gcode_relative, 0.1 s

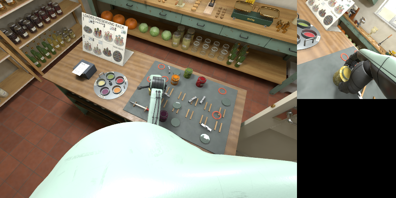R 601 -203 69, 0 0 -100, 94 -33 0, 53, tips 20 20 149, 31 92 150, 8 92 150, -13 48 80. Head -17 60. Camera 94 -19 869, 48 -14 -87, -29 -96 0

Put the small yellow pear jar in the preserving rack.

G91 G1 X0.0 Y0.0 Z0.0 A0.0 B0.0 C0.0 S37.0
M100 (thumb) 1.0 5.2 -1.1
M100 (index) 0.0 -3.4 0.0
M100 (middle) 0.0 -3.3 -1.0
M100 (ring) 0.0 0.0 -3.0
